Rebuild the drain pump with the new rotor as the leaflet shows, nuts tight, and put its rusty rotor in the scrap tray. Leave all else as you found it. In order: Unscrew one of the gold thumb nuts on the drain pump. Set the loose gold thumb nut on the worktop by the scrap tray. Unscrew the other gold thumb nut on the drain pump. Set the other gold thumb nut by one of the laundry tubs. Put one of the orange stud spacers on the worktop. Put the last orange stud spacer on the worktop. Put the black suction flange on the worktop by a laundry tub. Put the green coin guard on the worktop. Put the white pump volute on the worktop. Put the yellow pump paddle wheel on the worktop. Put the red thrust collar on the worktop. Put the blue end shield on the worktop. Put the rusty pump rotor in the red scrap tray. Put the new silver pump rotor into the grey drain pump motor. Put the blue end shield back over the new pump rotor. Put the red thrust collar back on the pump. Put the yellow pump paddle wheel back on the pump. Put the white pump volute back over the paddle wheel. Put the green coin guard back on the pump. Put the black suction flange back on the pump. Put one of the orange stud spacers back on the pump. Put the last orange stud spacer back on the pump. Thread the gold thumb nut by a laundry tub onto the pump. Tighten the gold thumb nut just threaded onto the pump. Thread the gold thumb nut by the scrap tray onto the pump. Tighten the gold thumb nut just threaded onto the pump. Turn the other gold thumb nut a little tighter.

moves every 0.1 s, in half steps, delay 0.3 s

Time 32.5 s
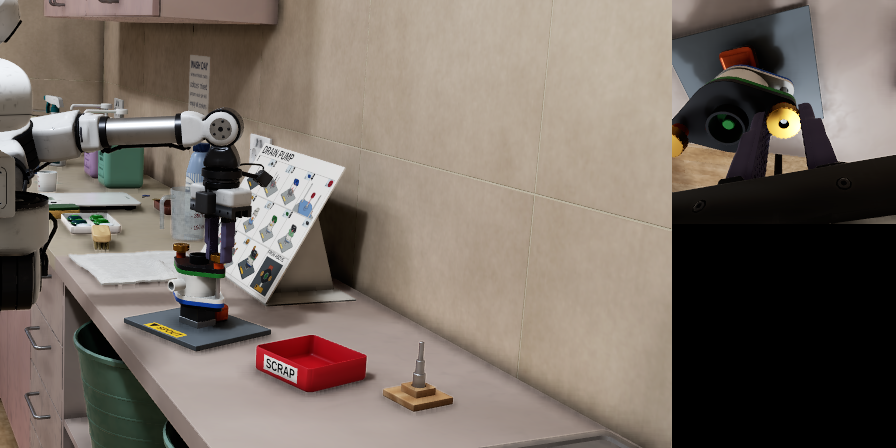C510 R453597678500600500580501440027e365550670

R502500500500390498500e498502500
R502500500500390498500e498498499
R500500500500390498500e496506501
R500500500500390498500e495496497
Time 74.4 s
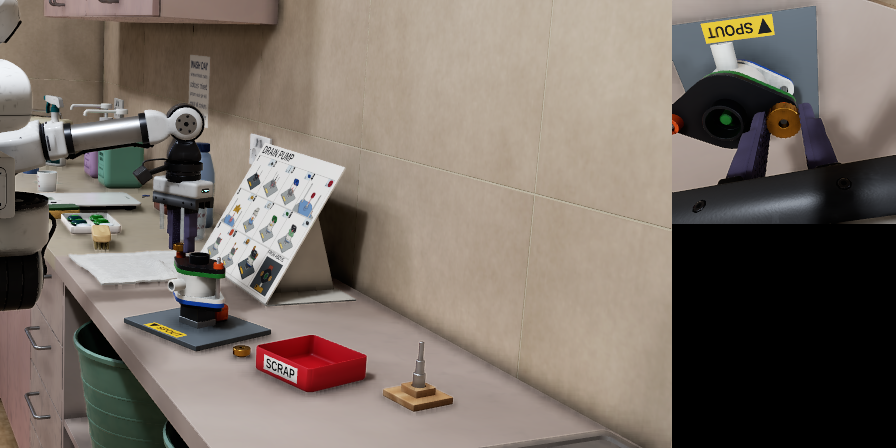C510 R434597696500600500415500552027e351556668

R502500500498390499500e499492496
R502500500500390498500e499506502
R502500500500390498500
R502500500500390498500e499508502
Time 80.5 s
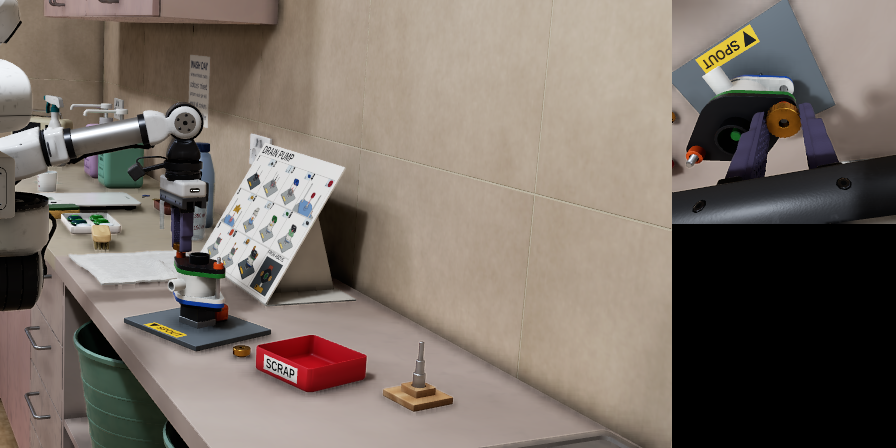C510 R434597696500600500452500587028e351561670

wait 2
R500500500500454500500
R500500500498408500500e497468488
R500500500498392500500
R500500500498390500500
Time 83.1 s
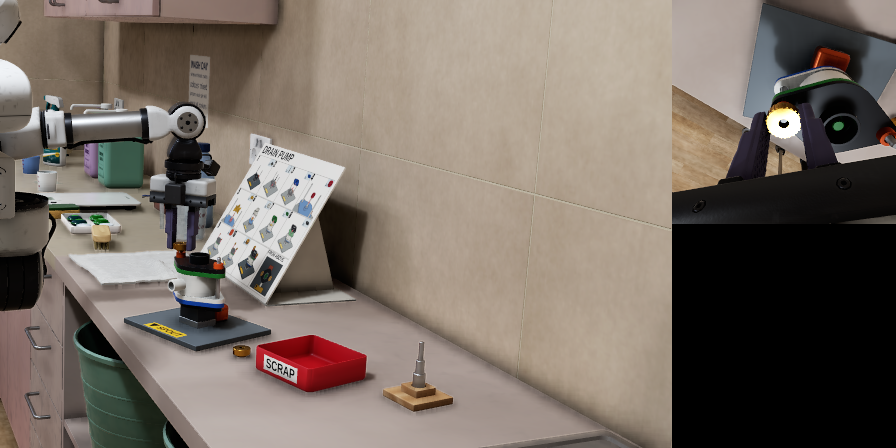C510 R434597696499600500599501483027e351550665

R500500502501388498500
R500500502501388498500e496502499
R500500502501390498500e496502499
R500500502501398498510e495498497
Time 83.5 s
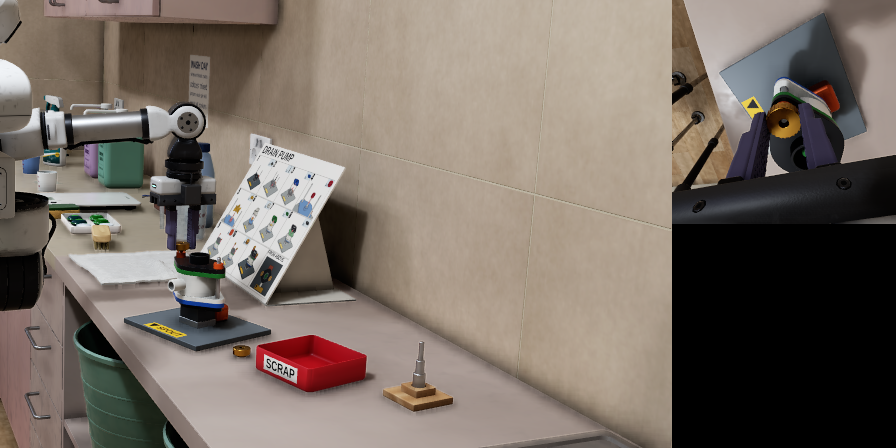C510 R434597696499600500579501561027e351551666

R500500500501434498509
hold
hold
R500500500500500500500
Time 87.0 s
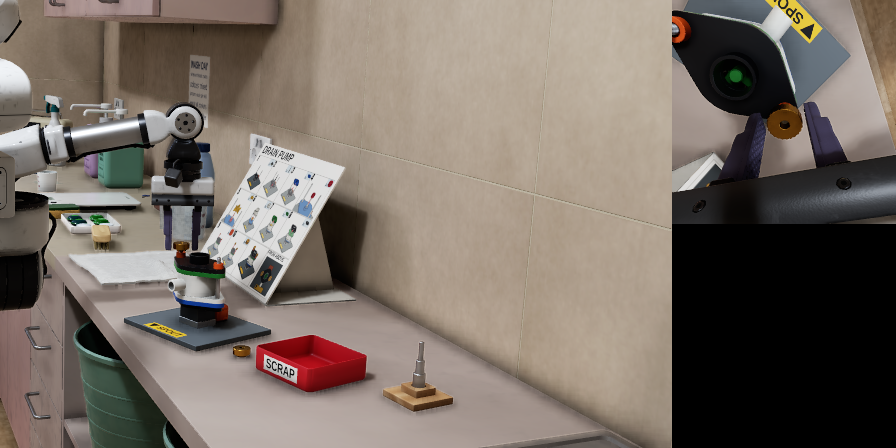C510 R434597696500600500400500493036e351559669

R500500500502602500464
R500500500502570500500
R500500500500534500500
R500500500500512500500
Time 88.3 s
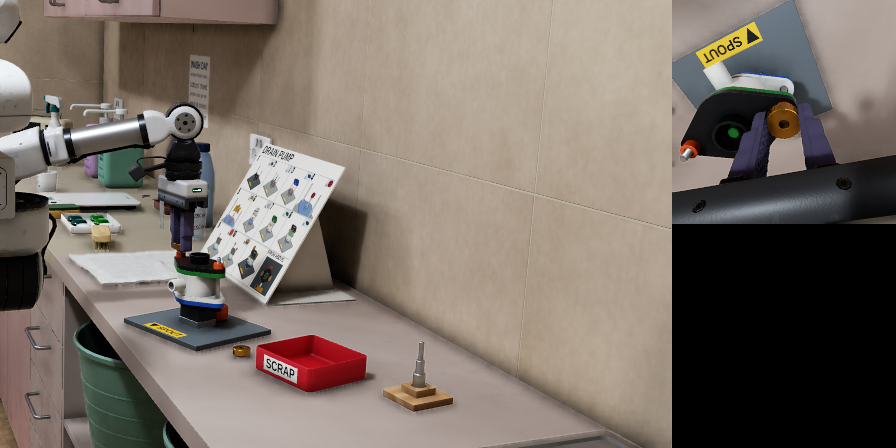C510 R434597696500600500435500576026e351561669

R502500500498390499500
R502500500498390499500e500488494
R502500500500390498500e501492496
R502500500500390498500e500500500
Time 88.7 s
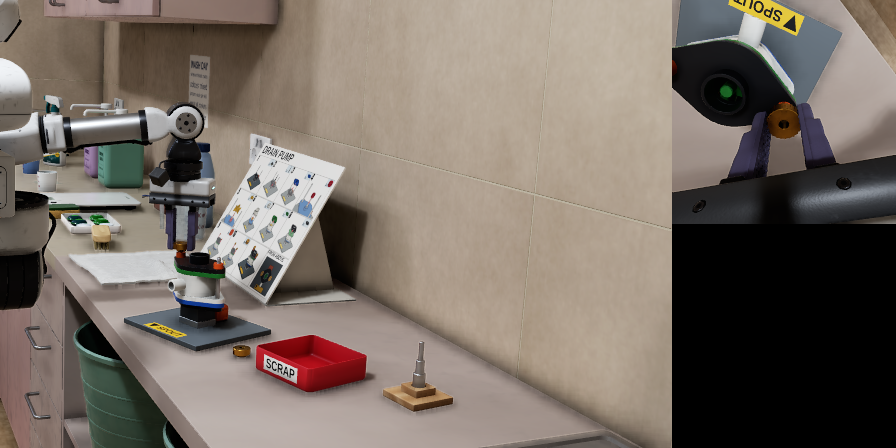C510 R434597696500600500400500504026e351553666

R502500500500388498500e500500500
R502500500500388498500e499506502
R502500500500390498500e499506502
R502500500500390498500
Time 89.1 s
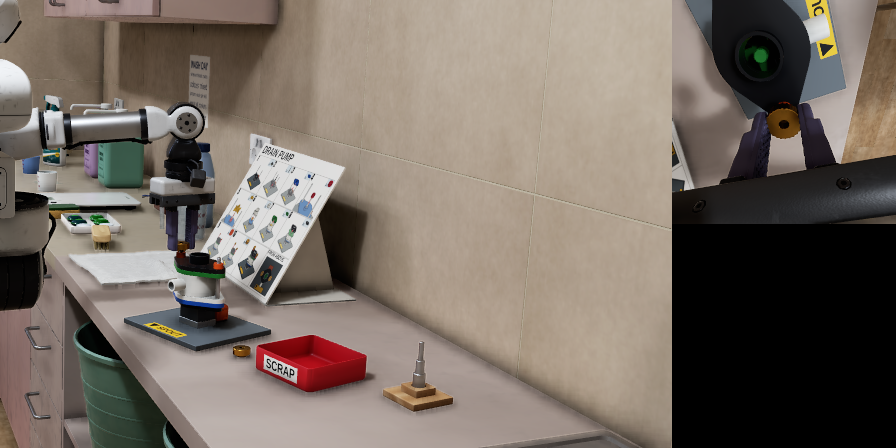C510 R434597696500600500430500429026e351551665

R502500500500390498500e498500499
R502500501500390498500e496506501
R502500501499390496500e497508503
R502500501499390496500e496502499
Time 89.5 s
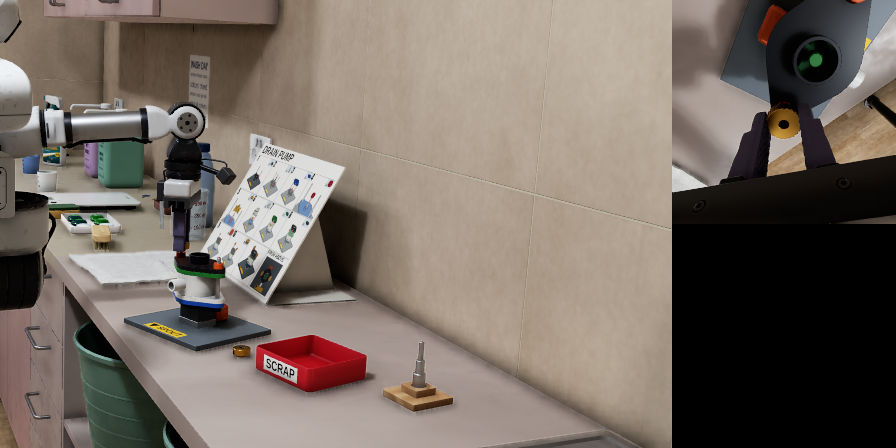C510 R434597696499600500506500400026e351550665

R502500501500390498500e499508502
R502500501500388498500e498504500
R502500501500388498500e499506502
R502500501500390498500
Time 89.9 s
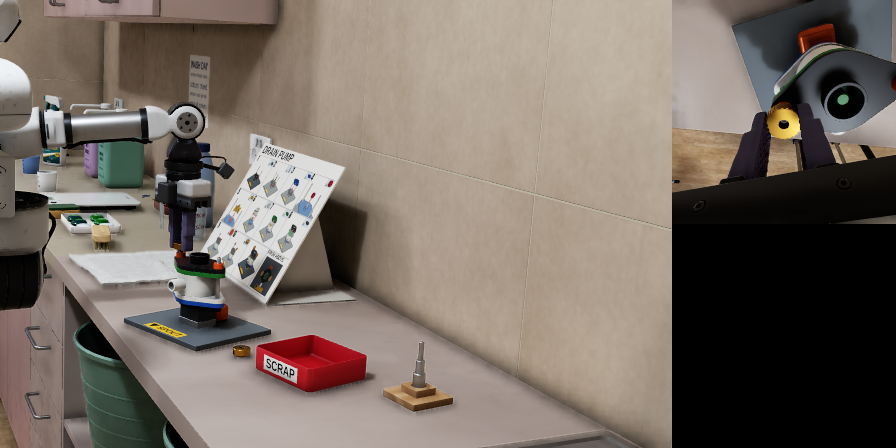C510 R434597696499600500577501436026e351550665

R502500501500390498500e498504500
R502500501500390498500e498504500
R502500501500390498500e497510503
R502500501501390498500e496500499
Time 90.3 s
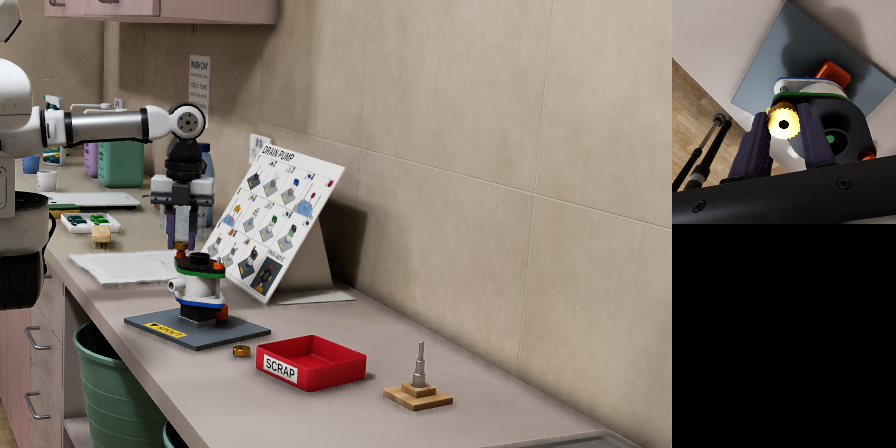C510 R434597696499600500599501514026e351550665

R500500502501390498500e496508501
R500500502501388498500e498500499
R500500502501396498511e497494497
R500500500501436498500
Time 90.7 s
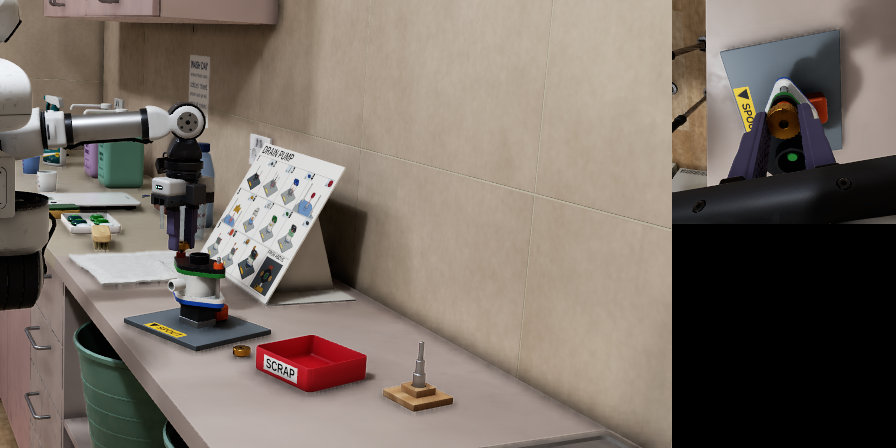C510 R434597696499600500557501582026e351551665

hold
R500500500500496500500
hold
hold
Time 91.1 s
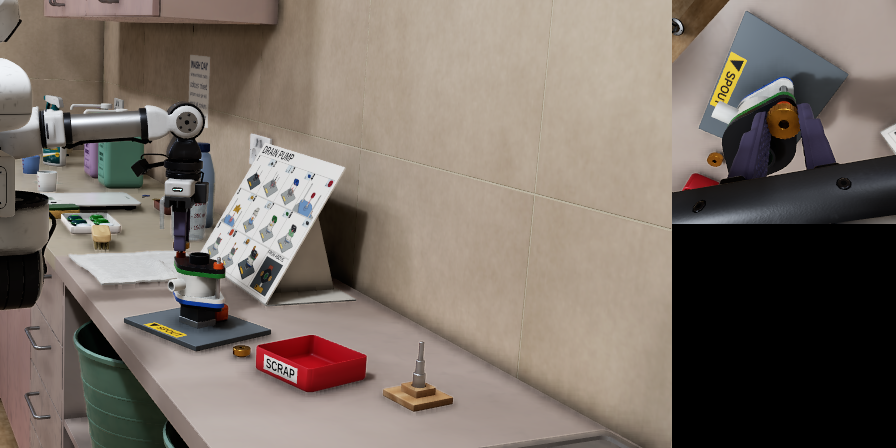C510 R434597696500600500500500600033e351550665

R500500500502546500500e500522508
R500500500502592500500
R500500502500608500500
R500500500500608500500
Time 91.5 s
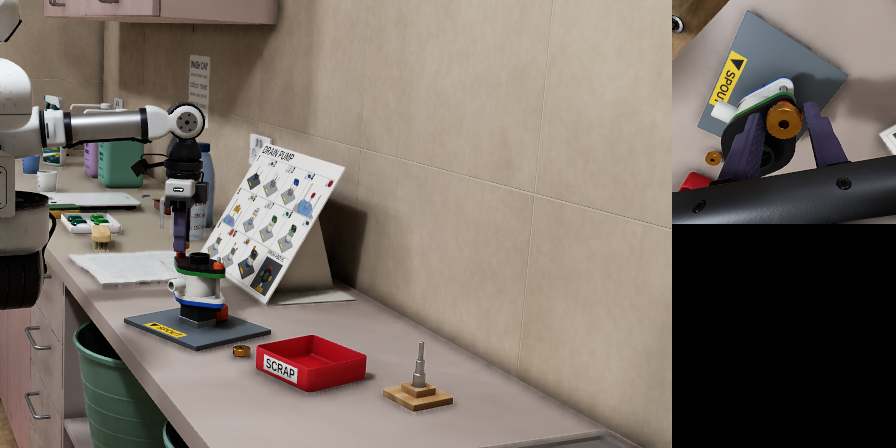C510 R434596696500600500504500600037e351550665

R502500500502610500500
R500500500502610501500e503504503
R500500500500608502500
R500500500500608500500e500498500
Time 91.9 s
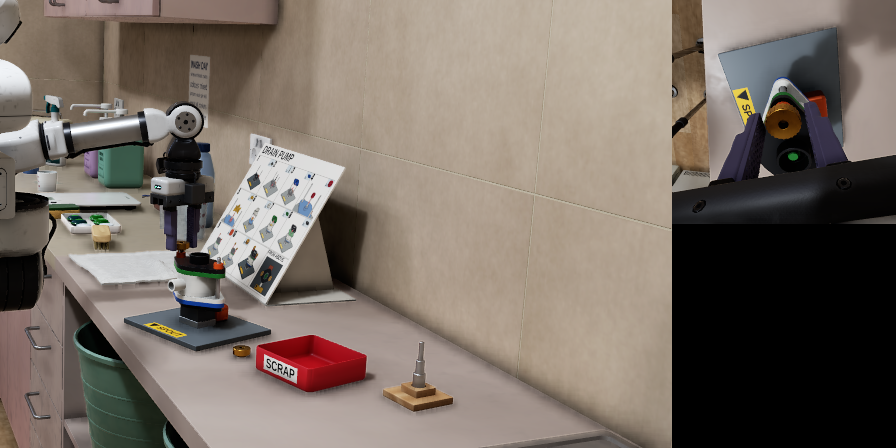C510 R434597696500600500574500567037e351557668

R500500500500610500500e498498499
R500498500502610500500e500500500
R500500500502610500500e500496498
R500500500500608500500
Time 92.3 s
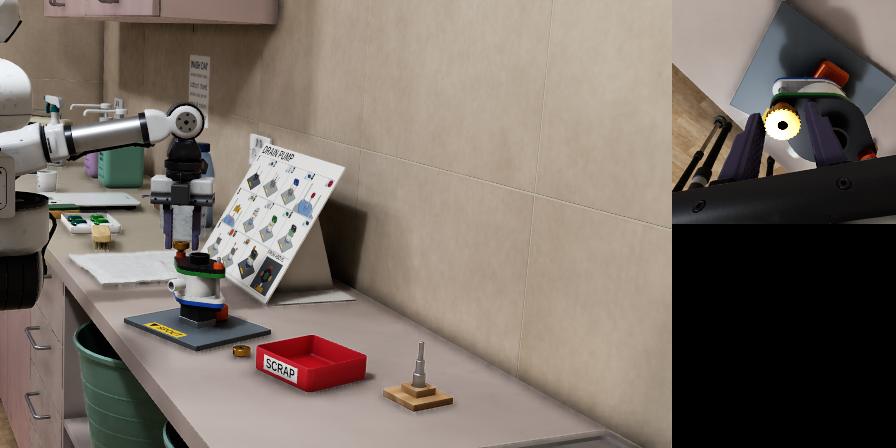C510 R434597696500600500600500491037e351559669

R500500500500608500500e500502500
R500500500502610500500e500496498
R500500500502610501500e500500500
R500500500500610500500e500494498
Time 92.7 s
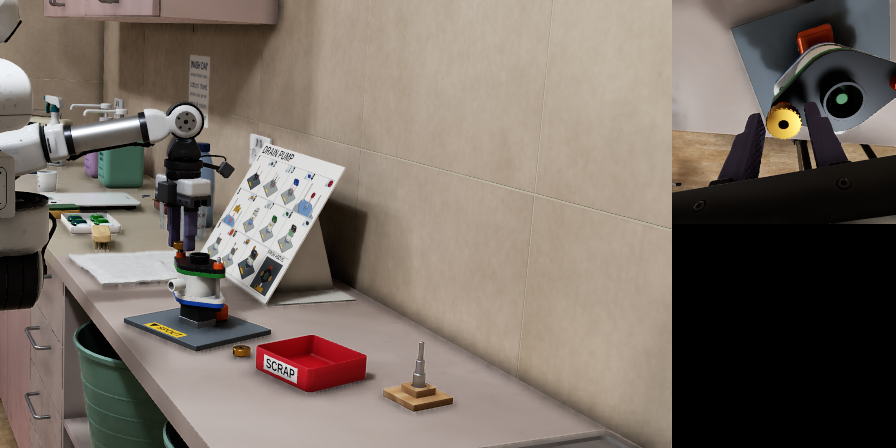C510 R434596696500600500561500421037e351559669

R500500500500608500500
R500498500502608500500e500494498
R500500500500610500500
R500500500500610502500e503506503
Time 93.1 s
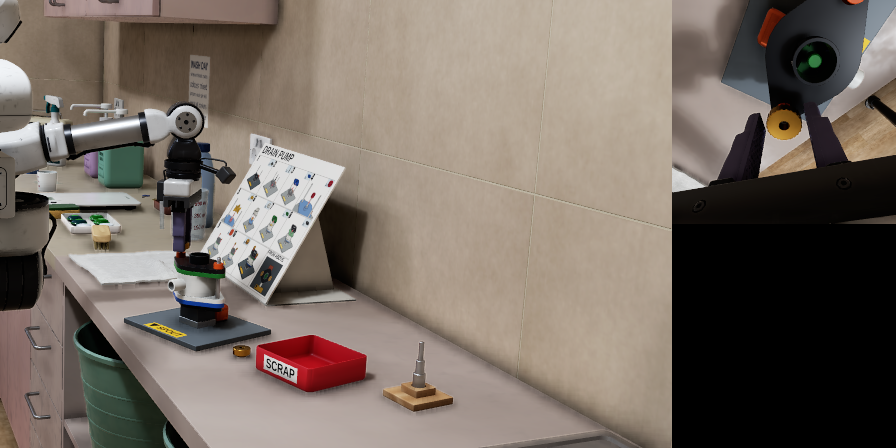C510 R434596696500600500484500401037e351558669

R500502500502610500500e500496498
R500500500502610500500
R500498500500608502500e499490496
R500500500500608502500
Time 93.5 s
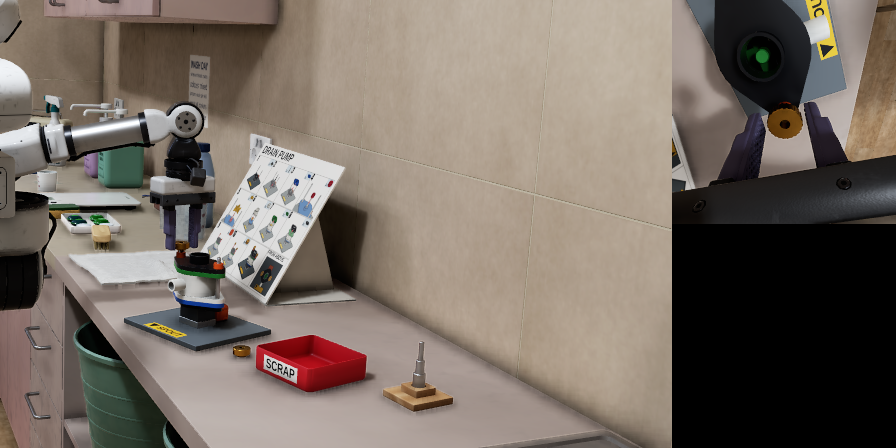C510 R434596696500600500417500445037e351560669

R500500500502608500500e500506502
R500500500500610500500e500500500
R500500500500610502500e500500500
R500500500500602500463
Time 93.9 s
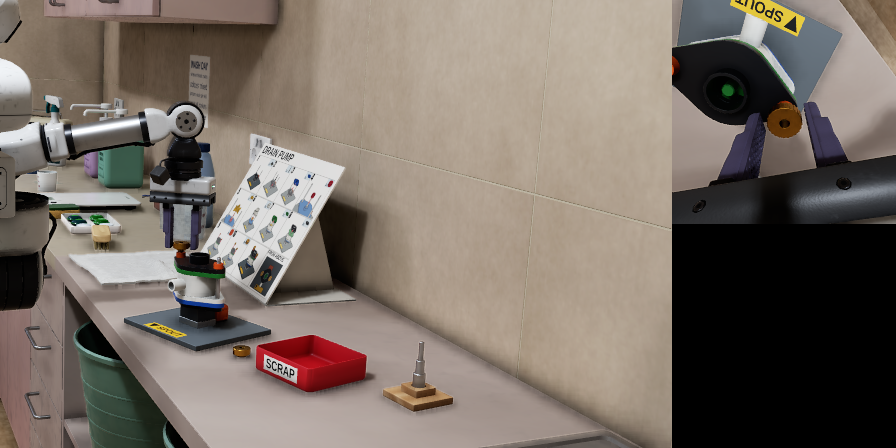C510 R434596696500600500403500523037e351559669

R500500500500570500500
R500500500500534500500
R500500500502512500500
hold
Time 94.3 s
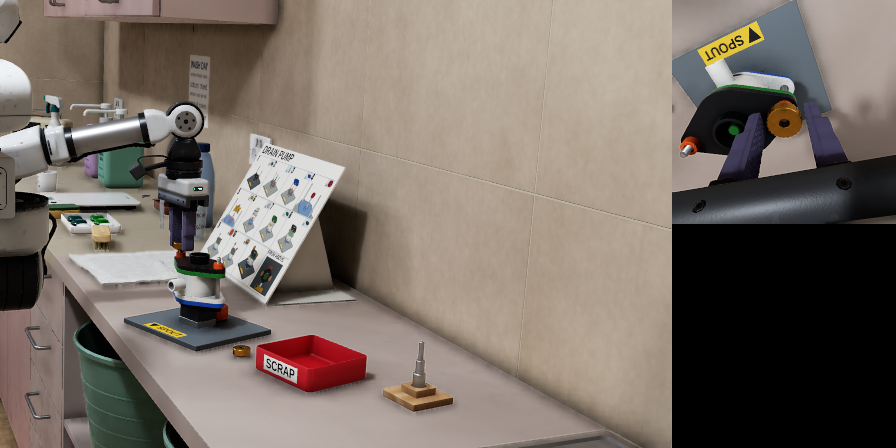C510 R434596696500600499446501584037e352561669

R500500500500500500500
hold
hold
hold
R500500500500454500500
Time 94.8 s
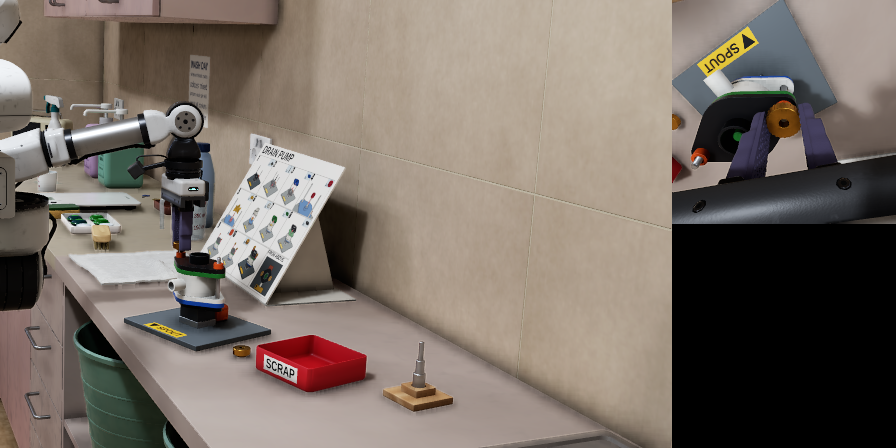C510 R434596696500600500454500589027e352562670

R500500500500408500500
R500500500500392500500
R500500500498390500500e496462484
R500500500498390500500
R502500500500390498500
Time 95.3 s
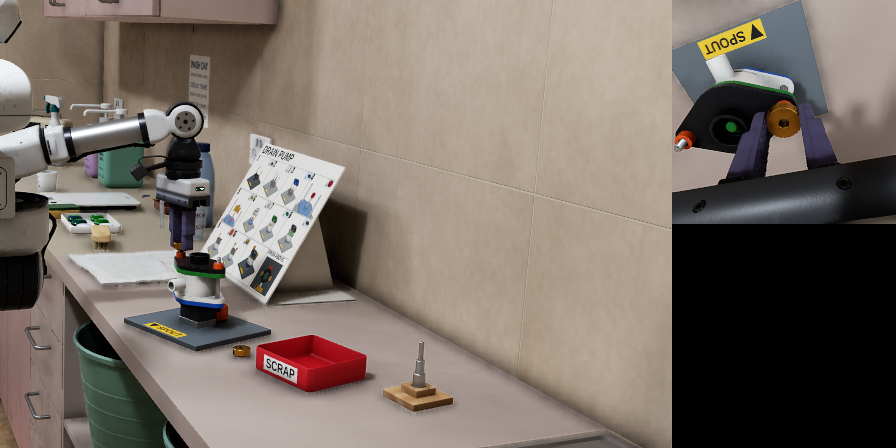C510 R434596696500600500427500569027e351560669

R502500500500390498500e498484492
R502500500498390499500e499492496
R502500500498390499500e500500500
R502500500500388498500e498504500
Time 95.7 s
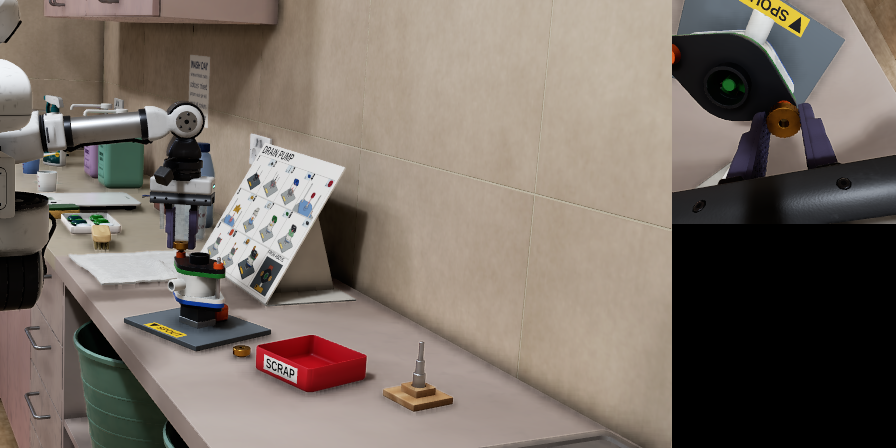C510 R434596696500600500400500493027e351552666

R502500500500388498500e500498498
R502500500500390498500e498502500
R502500500500390498500e498500500
R502500500500390498500e499506502
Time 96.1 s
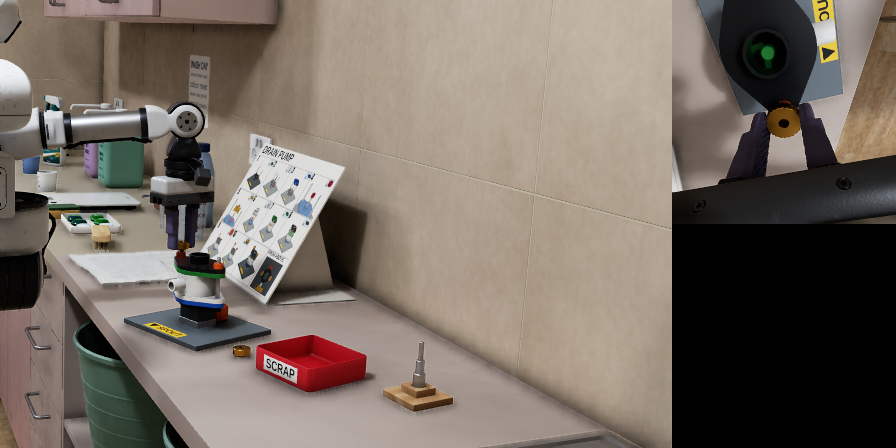C510 R434596696500600500438500422027e351551665

R502500501500390498500e500502500
R502500501500390498500e500506502
R502500501500390498500
R502500501500390498500e498502500
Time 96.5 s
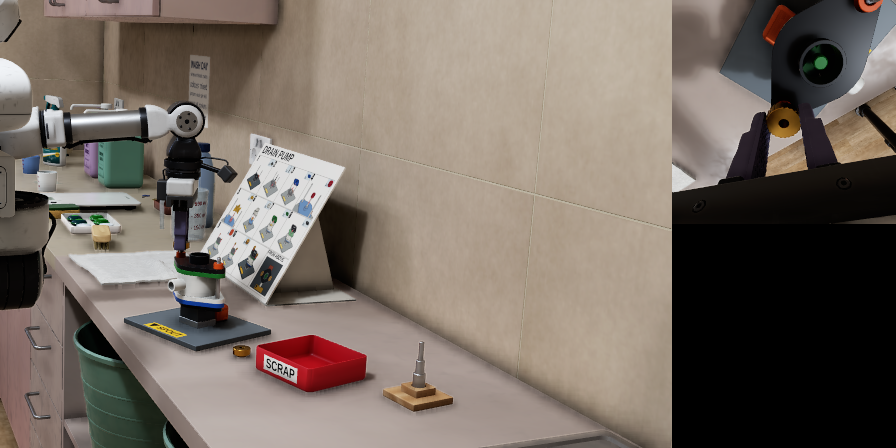C510 R434596696499600500516500401027e351551665

R502500501500388498500e498502500
R502500501500388498500e499508504
R502500501500390498500e498502500
R502500501500390498500e499508502
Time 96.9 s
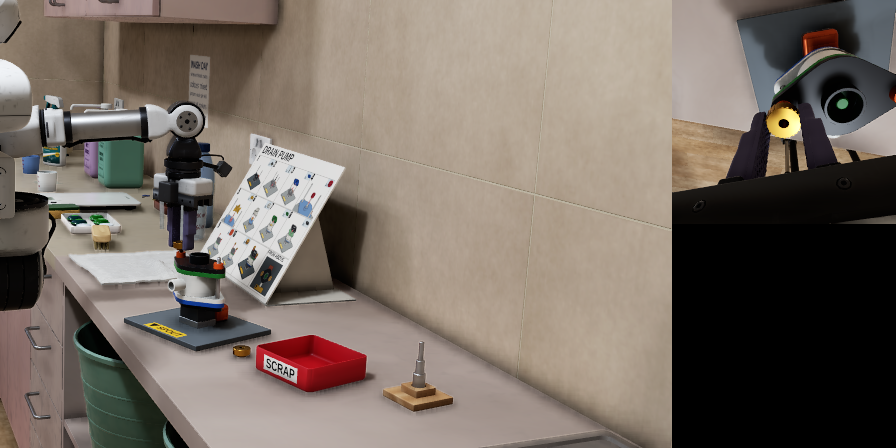C510 R434596696499600500583501445027e351550665

R502500501500390498500e498500499
R502500501500390498500e498500499
R500500502500390498500e498500499
R500500502500390498500e496506501
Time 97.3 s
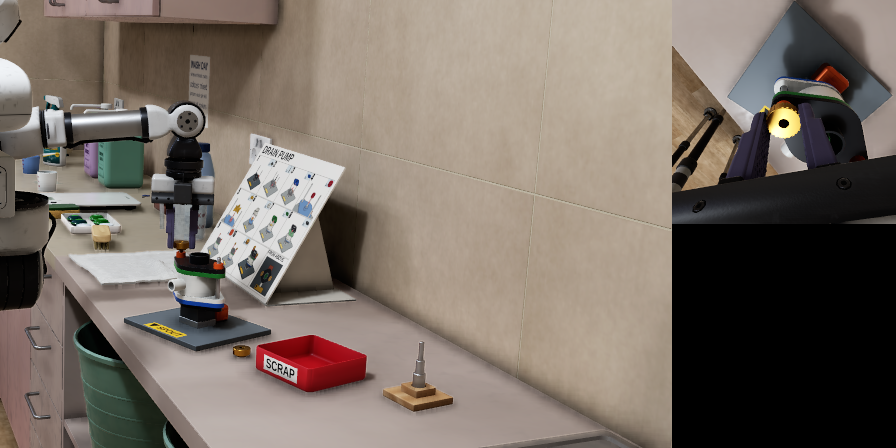C510 R434596696499600500597501524027e351551665

R500500502501388498500e498502500
R500500502501396498510e498500499
R500500500500436500509
R500500500500476500500
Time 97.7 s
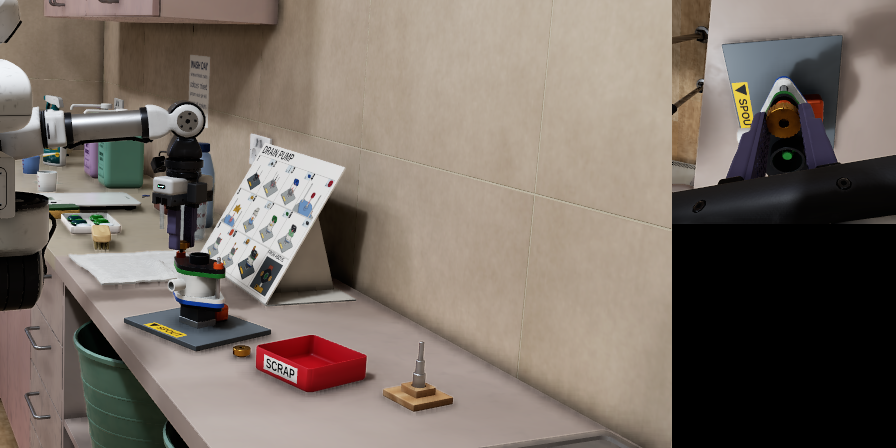C510 R434596696500600499548501588027e351551665

hold
hold
hold
hold
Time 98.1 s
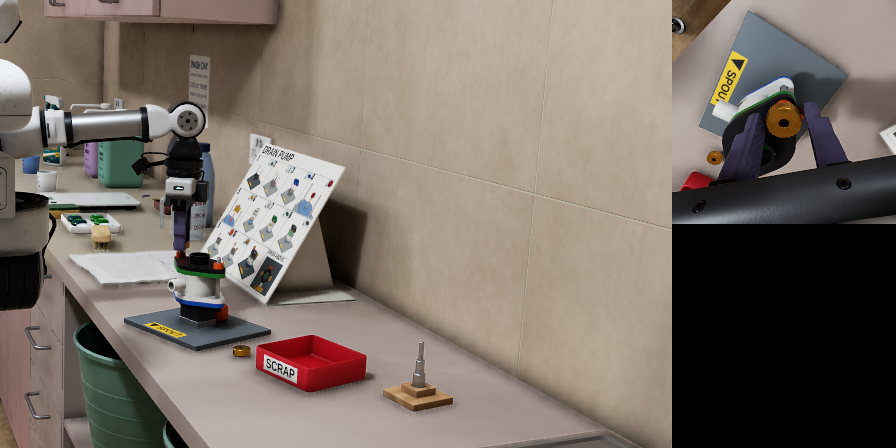C510 R434596696500600499500501600037e351550665

hold
R500500500502546500500e500522510
R500500500502592500500
R500500500500608500500
R500500500500608500500
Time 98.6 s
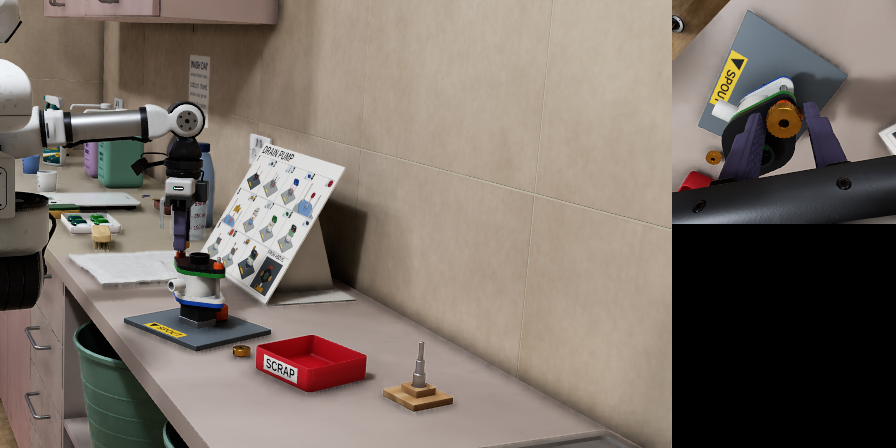C510 R434596696500600500504500600036e351550665

R500500500502608500500
R500500500502610501500e500504502
R500500500500610502500
R500500500500608502500e499490496
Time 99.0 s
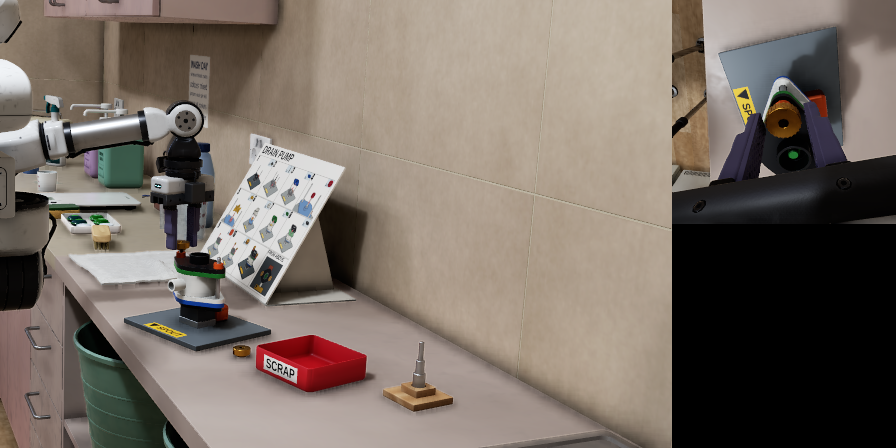C510 R434596696500600500574500567036e351558668

R500502502500608500500
R500500500502608500500e500496498
R500500500500608500500e497494497
R500500500500610500500
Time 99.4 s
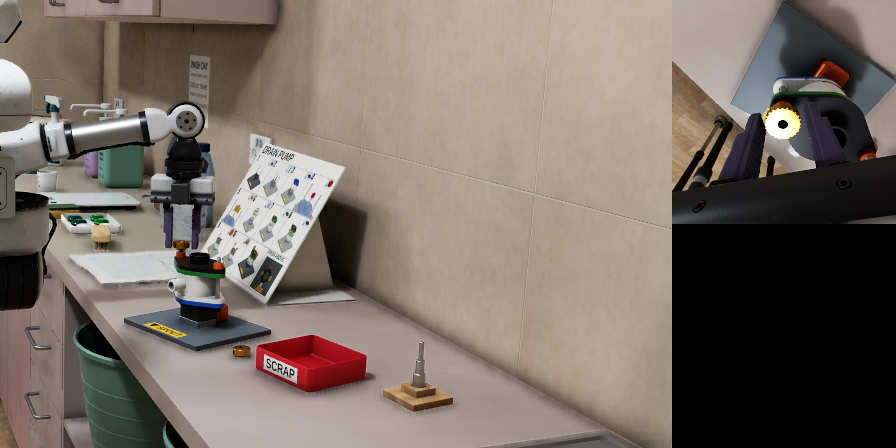C510 R434596696500600500600500491036e351558669

R500500500500610500500e500500500
R500502500502608500500
R500500500502608500500e500496498
R500500500500608500500e500494498
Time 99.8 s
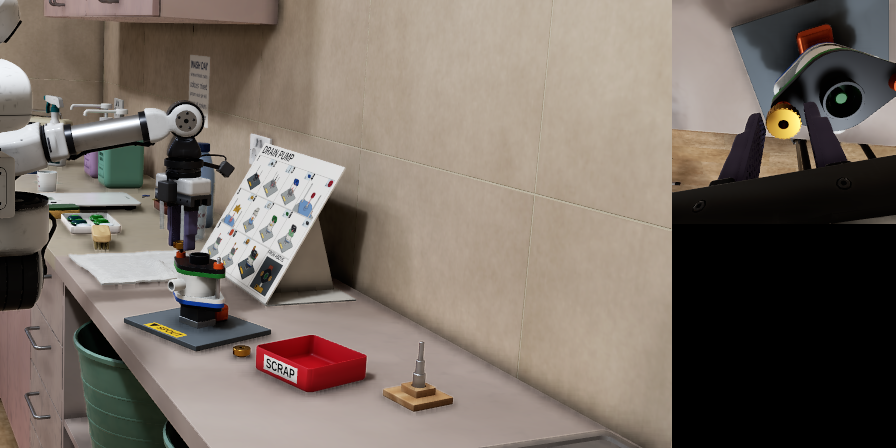C510 R434596696500600500561500421036e351559669

R500500500500608502500
R500500500500610500500e500500500
R500500500500610500500
R500500500502608500500e500496498
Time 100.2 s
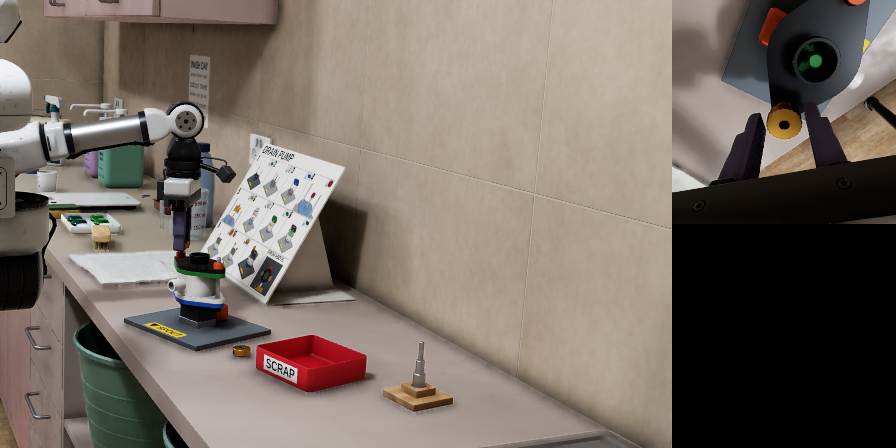C510 R434596696500600500485500401036e351558669

R500502500502608500500e497494497
R500500500500608502500
R500500500500610500500e500498500
R500500500500610500500
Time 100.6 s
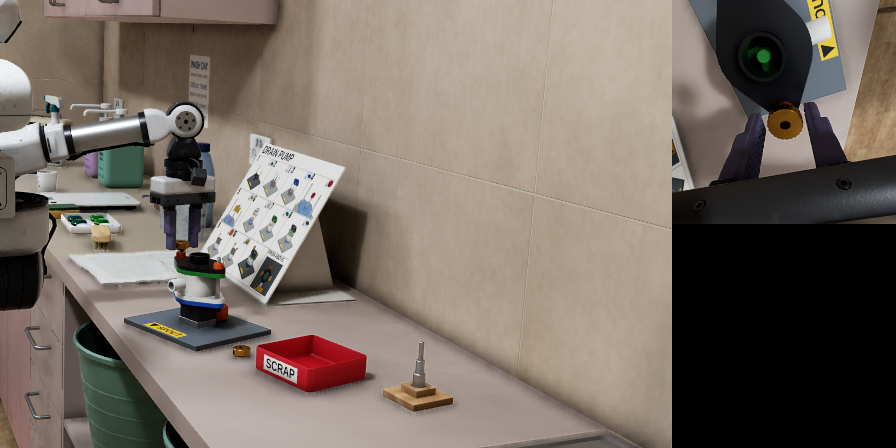C510 R434596696500600500418500443036e351559669

R498500500502608500500e500496498
R500500500502602500464e499492496
R500500500500570502500
R500500500500534500500
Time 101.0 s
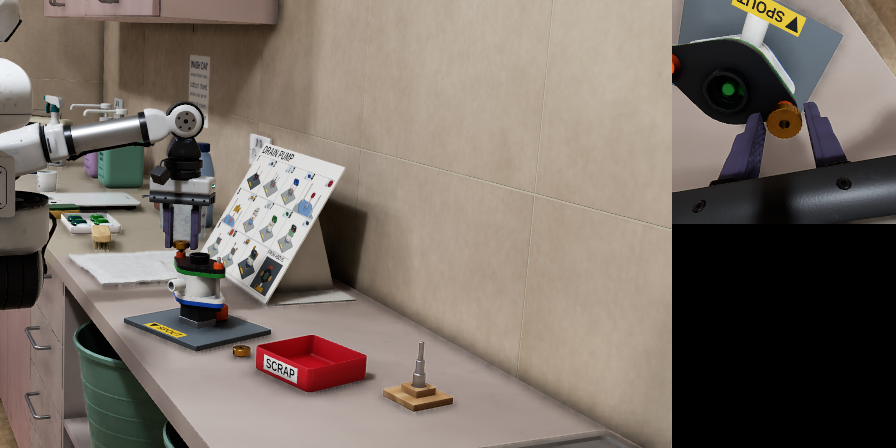C510 R434596696500600500402500522036e351559669

R500500500500512500500
hold
hold
hold
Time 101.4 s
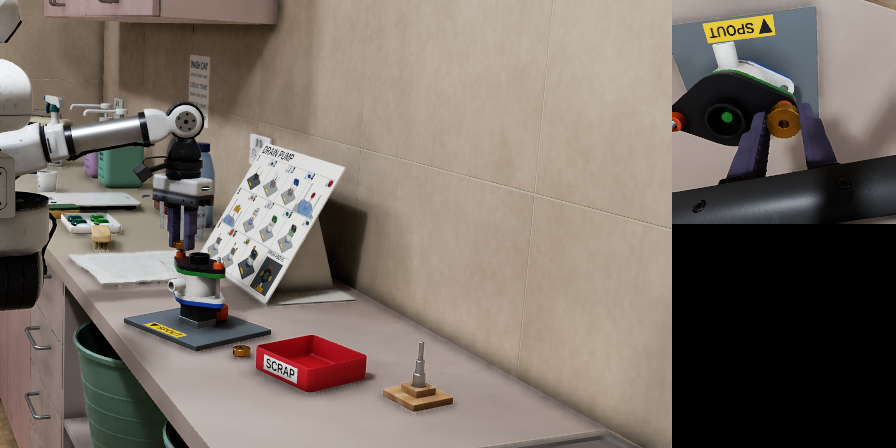C510 R434596696500600500421500561026e351559669

hold
R500500500500458500500
R500500500500414500500
R500500500500398500500e498462484
R502500500500398500500
R502500500500396500500
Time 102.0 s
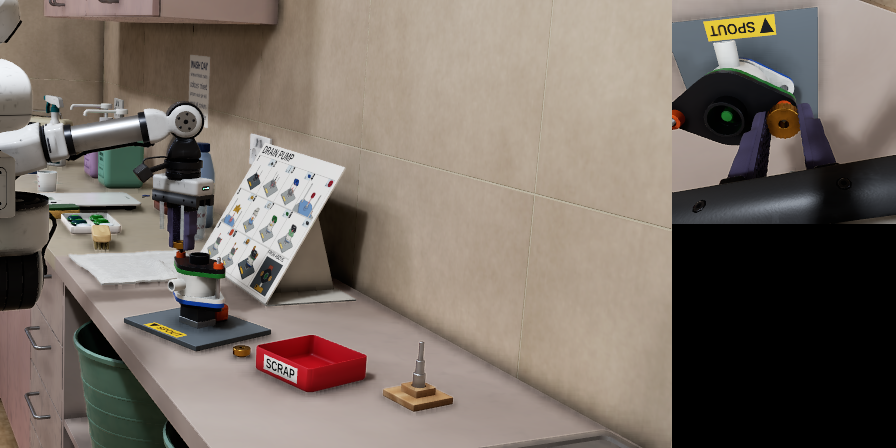C510 R434596696500600500414500552026e351558669

R502500500498396499500e499492496
R502500500500398498500
R502500500500398498500e498502500
R502500500498396499500e499506502
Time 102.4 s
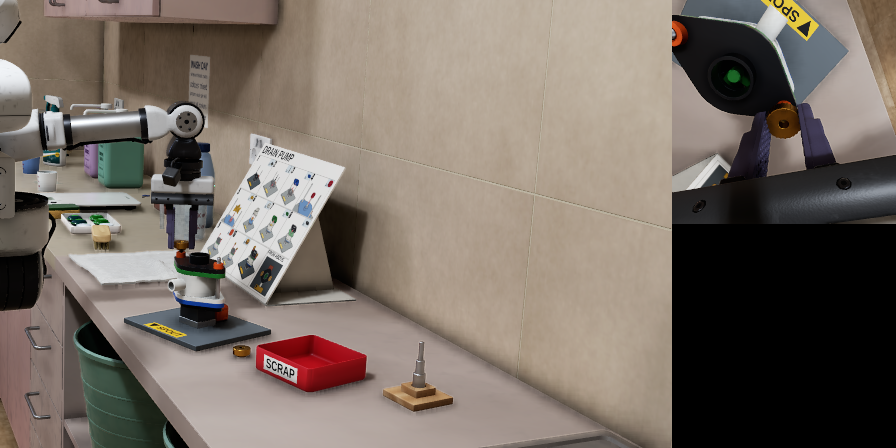C510 R434596696500600500403500477026e351551665

R502500500500396498500e499510504
R502500500500398498500e499506502
R502500500500398498500e500498498
R502500500500396498500e500504502
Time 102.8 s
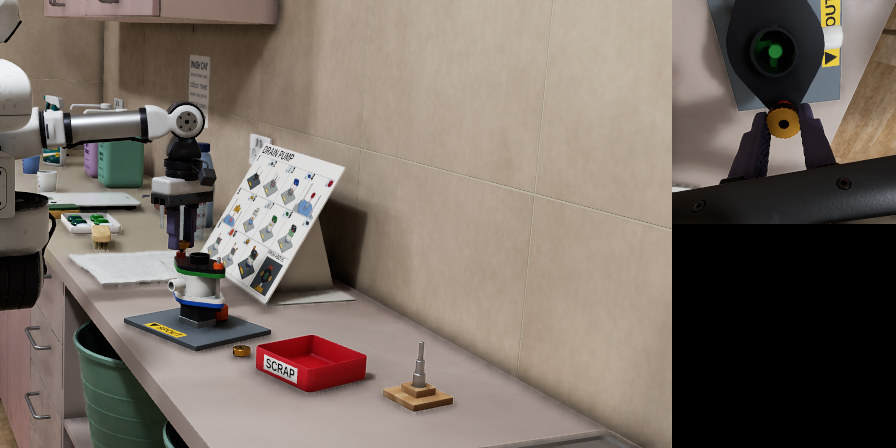C510 R434596696499600500446500416026e351550665

R502498501500396498500
R502498501500398498500e499504502
R502498501499396496500
R502498501499396496500e498504500
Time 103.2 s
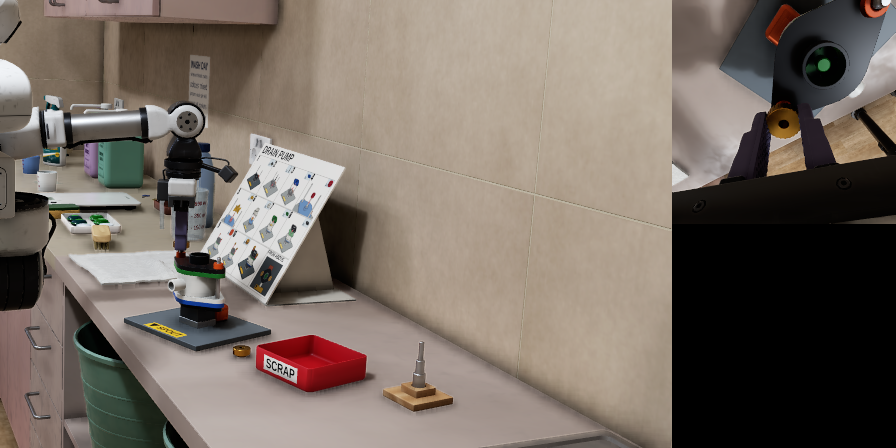C510 R434596696499600500521500402026e351551665

R502498501500396498500e498506500
R502498501500398498500e499508502
R502498501500398498500e498504500
R502498501500396498500e498498499
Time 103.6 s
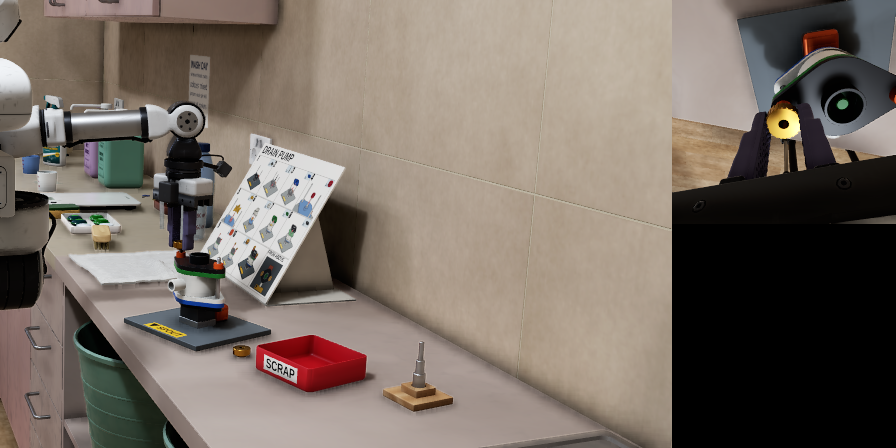C510 R434596696499600500583501445026e351550665

R502498501501396498500e498504500
R500500502500396498500
R500500502500398498500e499506502
R500498500500398500500e500502502
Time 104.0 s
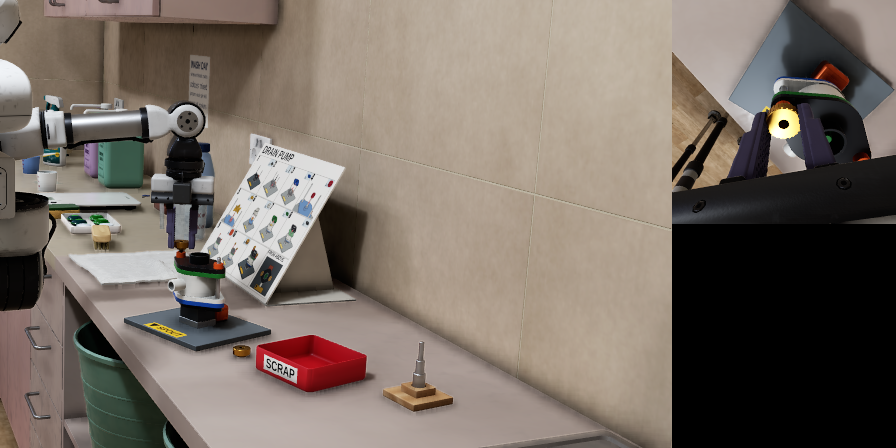C510 R434596696500600499598500519026e351550665

R500500500500404500500e501510506
R500496500500440500500
R500494500500478500500e501508504
hold
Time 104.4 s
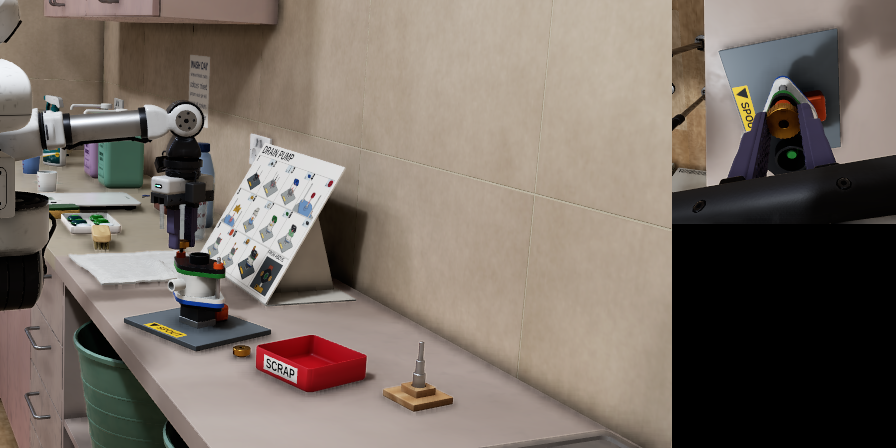C510 R434596696500600500557500582026e351551665

hold
hold
R500492500
R500482500
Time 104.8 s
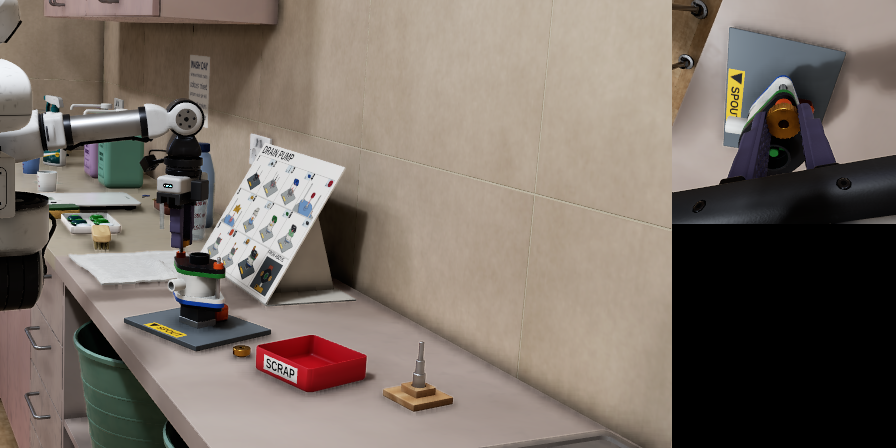C510 R434595696500600500533500594026e351552666

R497476503500506500500
R489476507500512500500
R479492514500522500500
R472510519500532500500
